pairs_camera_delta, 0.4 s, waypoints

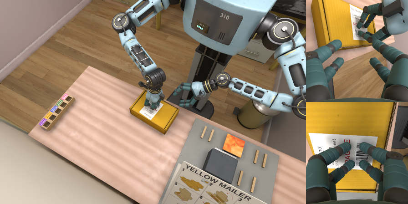R 4 9 937, -3 50 86, 55 -71 44, 13, tips 19 -17 129, 19 12 129, -19 11 129, -19 -12 129. L 132 -22 891, -83 33 45, -50 -81 -32, 50, tips 19 33 131, 19 -33 131, -19 -33 131, -19 33 131. Base. Camera 911, 0 -48 -88

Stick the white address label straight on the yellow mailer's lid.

R: position x=+1 y=+1 z=+6 rotation rx=+0.2 ry=+0.9 rz=-0.4 grip=+8 thumb thumb_x=+0 thumb_y=-1 thumb_z=+2 index index_x=+0 index_y=+6 index_z=+1 middle middle_x=+0 middle_y=+6 middle_z=+2 ring ring_x=+0 ring_y=-5 ring_z=+2 | L: position x=+0 y=+0 z=+0 rotation rx=-0.1 ry=+0.0 rz=-0.2 grip=+1 thumb thumb_x=+0 thumb_y=+0 thumb_z=+0 index index_x=+0 index_y=+0 index_z=+0 middle middle_x=+0 middle_y=+0 middle_z=+0 ring ring_x=+0 ring_y=+0 ring_z=+0 | base forward=+0 left=+1 turn_left=+0.0
